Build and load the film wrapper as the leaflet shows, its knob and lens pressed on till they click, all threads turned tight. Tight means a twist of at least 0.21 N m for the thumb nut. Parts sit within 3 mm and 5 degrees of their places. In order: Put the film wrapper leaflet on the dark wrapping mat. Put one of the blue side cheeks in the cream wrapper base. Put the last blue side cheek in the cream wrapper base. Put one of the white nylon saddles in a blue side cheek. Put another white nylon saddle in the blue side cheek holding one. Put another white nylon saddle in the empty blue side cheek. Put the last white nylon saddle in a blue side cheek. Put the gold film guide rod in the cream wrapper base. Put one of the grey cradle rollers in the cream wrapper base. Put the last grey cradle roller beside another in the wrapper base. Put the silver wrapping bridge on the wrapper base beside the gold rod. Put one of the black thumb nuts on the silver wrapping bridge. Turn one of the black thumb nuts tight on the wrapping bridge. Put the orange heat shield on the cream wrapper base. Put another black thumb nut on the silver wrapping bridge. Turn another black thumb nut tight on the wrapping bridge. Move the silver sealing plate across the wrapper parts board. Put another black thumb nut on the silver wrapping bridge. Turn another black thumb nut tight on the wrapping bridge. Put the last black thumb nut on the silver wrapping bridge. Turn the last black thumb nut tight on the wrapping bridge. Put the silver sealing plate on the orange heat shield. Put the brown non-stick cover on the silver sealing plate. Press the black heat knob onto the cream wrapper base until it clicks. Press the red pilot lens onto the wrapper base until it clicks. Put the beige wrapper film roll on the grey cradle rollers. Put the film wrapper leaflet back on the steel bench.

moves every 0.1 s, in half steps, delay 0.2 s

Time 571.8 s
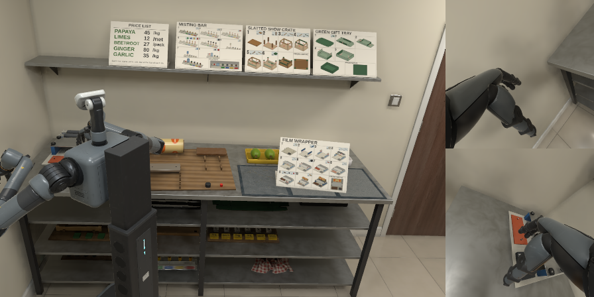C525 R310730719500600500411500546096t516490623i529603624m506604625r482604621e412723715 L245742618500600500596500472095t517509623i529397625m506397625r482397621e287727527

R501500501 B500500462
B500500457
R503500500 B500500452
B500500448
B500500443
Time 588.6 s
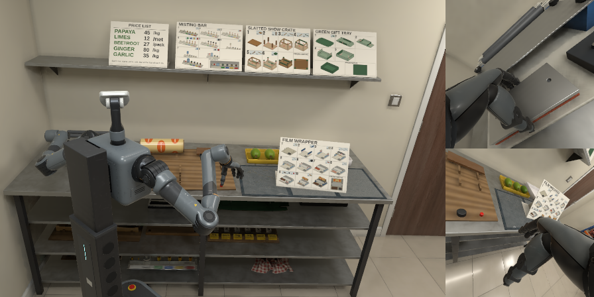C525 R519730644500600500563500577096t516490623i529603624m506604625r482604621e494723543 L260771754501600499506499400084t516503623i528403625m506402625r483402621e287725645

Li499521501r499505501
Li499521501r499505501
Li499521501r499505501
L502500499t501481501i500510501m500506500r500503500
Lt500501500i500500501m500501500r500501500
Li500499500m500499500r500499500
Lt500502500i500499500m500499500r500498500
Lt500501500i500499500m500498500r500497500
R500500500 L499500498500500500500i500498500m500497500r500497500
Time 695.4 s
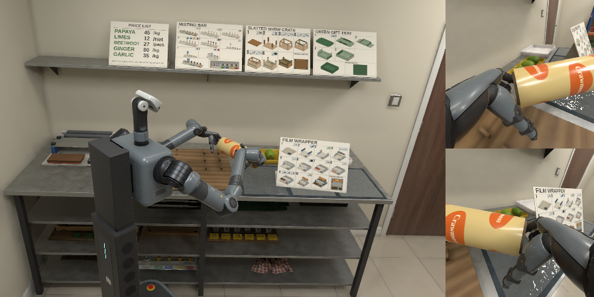C525 R555739707476585547577487563066t517487622i528596626m506544575r487540567e515734590 L505739756547585475439510421072t517513622i529393623m506456575r487460567e397737703

Ri500502499 B500500486
B500500485
B500500484
Ri500501500 B500500483
B500500483
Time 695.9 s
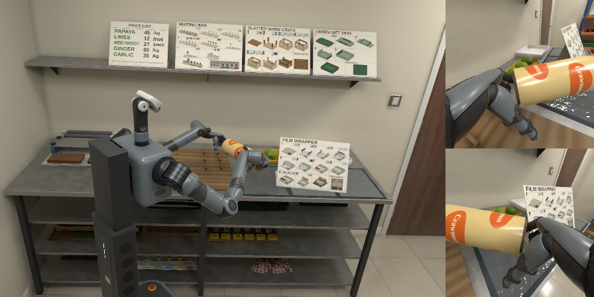C525 R560739700478585548579487559067t517487622i528597625m506544575r487540567e514734585 L512739751545585472435510424072t517513622i529393623m506456575r487460567e402737703

Ri500499500 B500500484
B500500485
B500500486
B500500487
Ri500500501 Li501495497 B500500490
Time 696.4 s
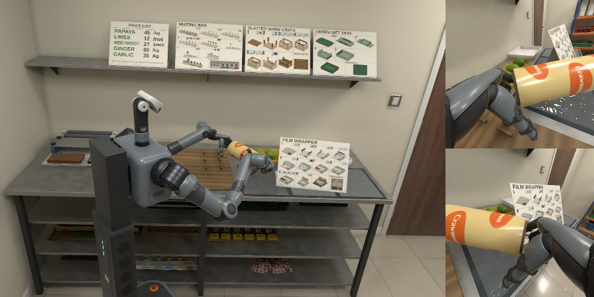C525 R566739690481585549583487554066t517487622i528596626m506544575r487540567e513734578 L521739744544585470431510429072t517513622i529393623m506456575r487460567e408737704

B500500492
Ri500499500 B500500495
hold
Ri500502499 B500500499
B500500497
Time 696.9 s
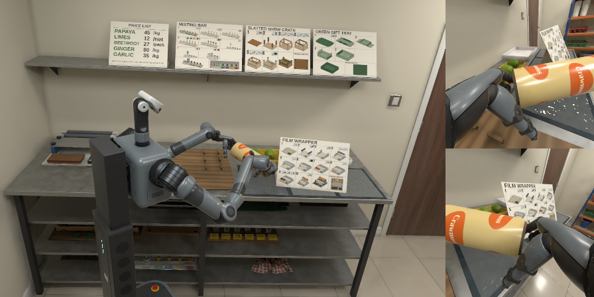C525 R570739684483585550585487551066t517487622i528595627m506544575r487540567e513734574 L527739740542585468428510431072t517513622i529393623m506456575r487460567e412737703

Ri500503499 B500500495
B500500492
B500500489
B500500487
B500500485
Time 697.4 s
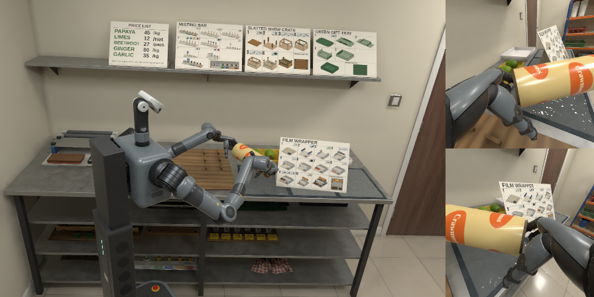C525 R571739682483585550586487550066t517487622i528596625m506544575r487540567e512734573 L529739738542585468427510432072t517513622i529393623m506456575r487460567e413737703

Ri500500501 B500500484
Ri500499501 B500500483
B500500484
B500500484
B500500484
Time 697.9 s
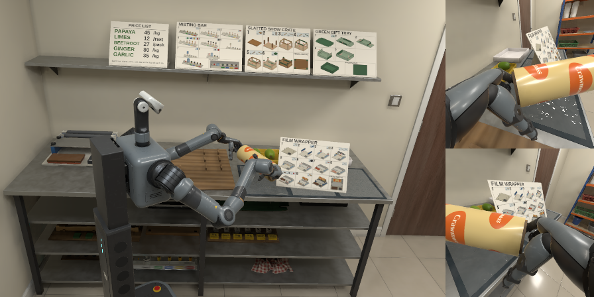C525 R575739672486585551588487545067t517487622i528597626m506544575r487540567e511734567 L536739731540585465423510436072t517513622i529393623m506456575r487460567e419737703

Ri500501499 B500500484
Ri500502499 Li501496497 B500500486
Ri500503499 B500500488
B500500490
B500500492
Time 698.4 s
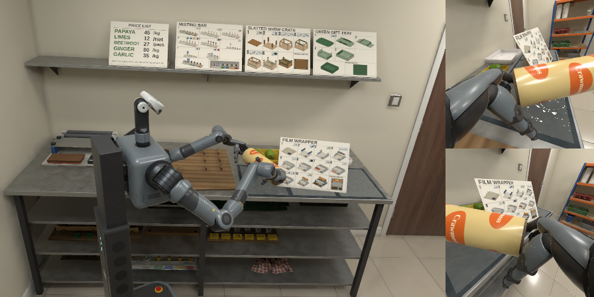C525 R579739662489585552591487540066t517487622i528595626m506544575r487540567e509734561 L544739723538585463420510441072t517513622i529393623m506456575r487460567e426737702

B500500495
hold
B500500499
B500500497
Ri500501500 B500500495
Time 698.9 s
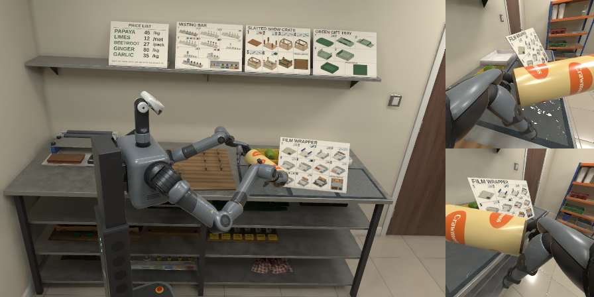C525 R581739658491585552592487537067t517487622i528597626m506544575r487540567e508734558 L547739719537585462418510443072t517513622i529393623m506456575r487460567e428737702

Ri500499500 B500500492
Ri500499500 B500500489
B500500486
B500500485
B500500484
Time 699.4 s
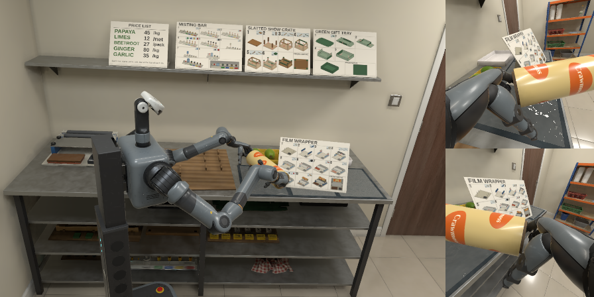C525 R582739654492585552593487535066t517487622i528596626m506544575r487540567e507734556 L550739717536585461417510445072t517513622i529393623m506456575r487460567e431737701

B500500484
B500500483
B500500484
Ri500500501 Li501496498 B500500484
B500500485
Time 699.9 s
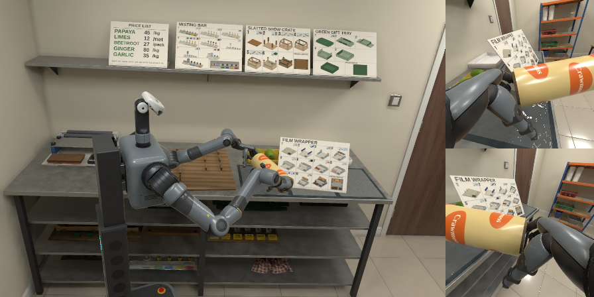C525 R585739644495585552595487530066t517487622i528595626m506544575r487540567e504734550 L557739708534585459414510450072t517513622i529393623m506456575r487460567e437737700

Ri500499500 B500500486
Ri500500499 B500500488
Ri500503499 B500500490
Ri500505499 B500500493
B500500495
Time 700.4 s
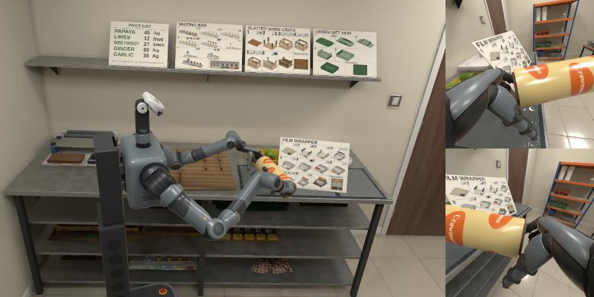C525 R588739634498585553596487525065t517487622i528594626m506544575r487540567e501734545 L563739699531585457411510455072t517513622i529393623m506456575r487460567e442737698

Ri500502499
B500500498
Ri500502499 Li501495497 B500500496
B500500491
Ri500501500 B500500486
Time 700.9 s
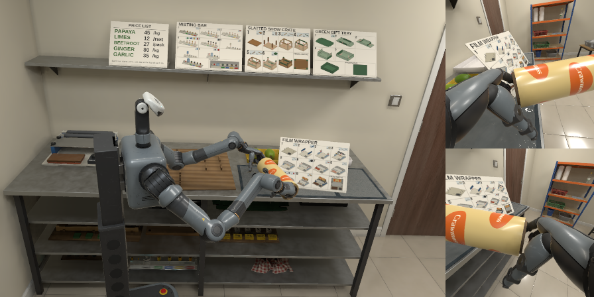C525 R588739631499585553597487523067t517487622i528598625m506544575r487540567e500734543 L564739697531585457411510456072t517513622i529393623m506456575r487460567e444737697

Ri500499500 B500500483
B500500480
R498492501i500498500 L500494494i501495497 B500500478
Ri500499501 B500500475
Ri500499501 B500500474
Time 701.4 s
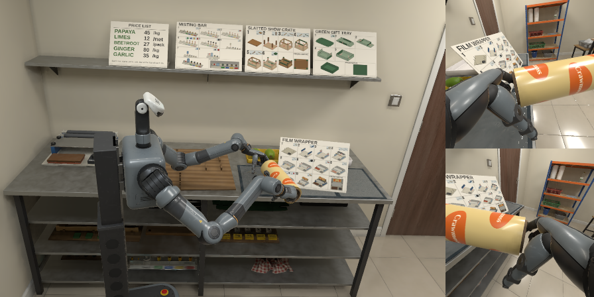C525 R590739621501585553598487518067t517487622i528597625m506544575r487540567e498734539 L569739688528585455408510461072t517513622i529393623m506456575r487460567e449737695

Ri500499501 B500500473
Ri500499500 B500500473
R495492503 B500500474
Ri500501499 B500500475
Ri500503499 B500500477
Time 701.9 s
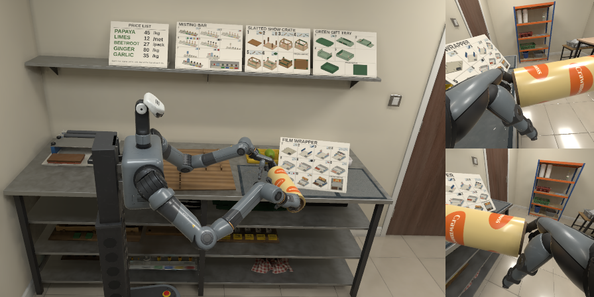C525 R591739603507585552599487508066t517487622i528595626m506544575r487540567e491734530 L577739672524585453405510470072t517513622i529393623m506456575r487460567e459737691

B500500478
B500500481
R497492506 L496494496 B500500485
B500500489
L496494498 B500500493
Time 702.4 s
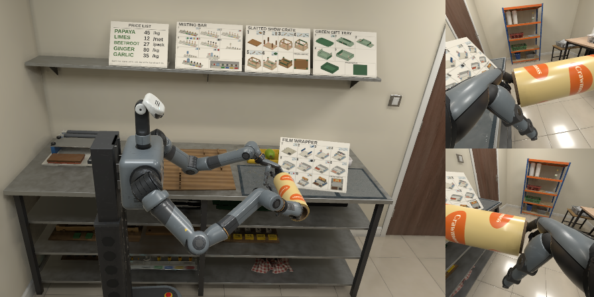C525 R591739587511585552599487500066t517487622i528596626m506544575r487540567e485734523 L583739657520585451403510479072t517513622i529393623m506456575r487460567e466737686

B500500496
Ri500500501
B499500500
Ri500499500 B497500501
Ri500500499 B496500501
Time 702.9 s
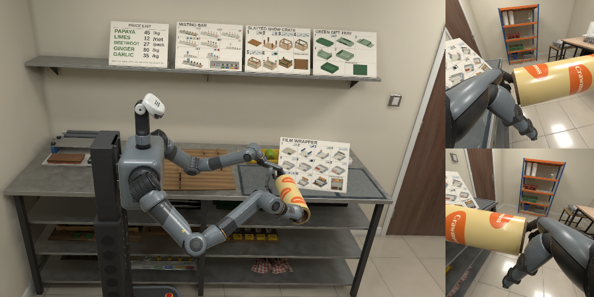C525 R591739583512585551599487497067t517487622i528597626m506544575r487540567e483734521 L584739653518585450402510481072t517513622i529393623m506456575r487460567e469737684

Ri500502499 B495500500
Ri500504499 B494500500
B493500500
B493500500
B492500500
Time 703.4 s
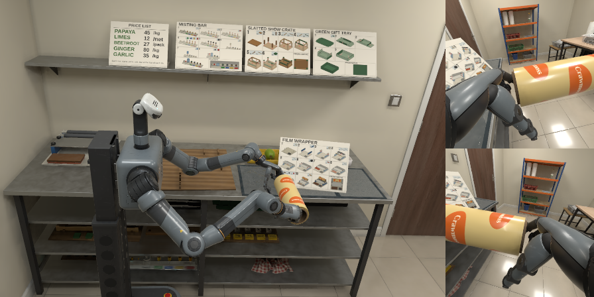C525 R588739583512585551599487497067t517487622i528597626m506544575r487540567e481734521 L582739653518585450402510481072t517513622i529393623m506456575r487460567e466737684

B491500500
B490500500
B490500500
B489500500
B489500500
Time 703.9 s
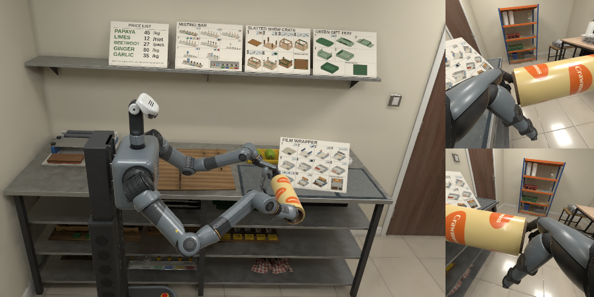C525 R584739582512585551599487497067t517487622i528598626m506544575r487540567e476734521 L578739652518585450402510481072t517513622i529393623m506456575r487460567e462737684

B490500500
Ri500500499 B490500500
Ri500500499 B490500500
Ri500501500 B490500500
Ri500499501 B490500500
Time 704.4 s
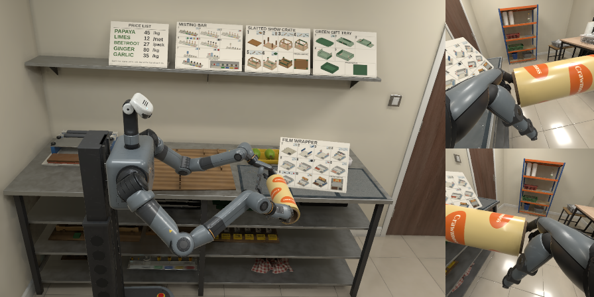C525 R578739582512585551599487497067t517487622i528598625m506544575r487540567e471734520 L572739652518585450402510481072t517513622i529393623m506456575r487460567e456737683

Li501496497 B491500500
B492500500
B493500500
B494500500
B495500500
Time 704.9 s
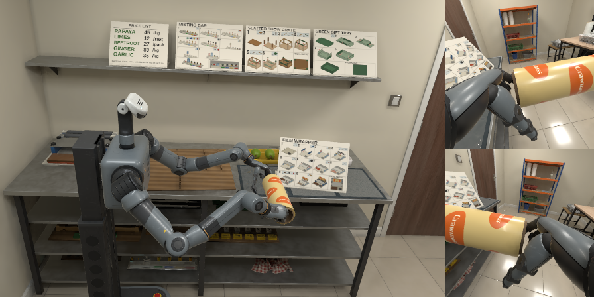C525 R573739581513585551599487497066t517487622i528595626m506544575r487540567e466734520 L567739651519585450402510481072t517513622i529393623m506456575r487460567e451737683

Ri500501499 B496500500
Ri500502499 B497500500
hold
hold
Ri500501500 B499500500
